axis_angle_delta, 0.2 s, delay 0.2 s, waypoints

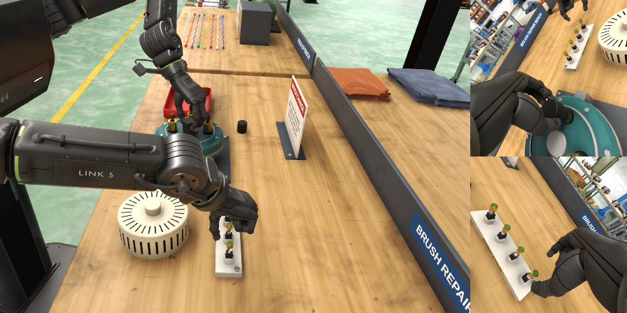R 675 -216 974, 0 0 -100, 81 58 0, 30, tips 13 10 105, 12 69 105, 5 37 62, -9 33 56, -18 33 50. L 507 68 1016, -1 1 -100, -93 36 2, 22, tips 11 -22 104, 20 -57 105, 5 -56 105, -8 -33 50, -18 -34 45. Base. Camera 731 -655 1435, -12 82 -56, 98 19 7

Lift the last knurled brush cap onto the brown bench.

right position: -0.1 -0.1 0.0; rotation: 0.28 -0.20 -0.94 0.7; gripper: 3.1; thumb: -0.1 -0.1 0.0; index: 0.0 0.1 0.0; middle: 0.0 0.0 0.0; ring: 0.0 0.0 0.0; little: 0.0 0.0 0.0
left position: 0.0 -0.2 0.4; rotation: 0.00 -0.02 1.00 60.6; gripper: 0.9; thumb: 0.4 -2.5 -1.0; index: -0.2 1.3 -0.4; middle: 0.0 1.3 -0.5; ring: 0.0 0.0 -0.2; little: 0.0 0.0 -0.1
base: 0.0 0.0 0.0
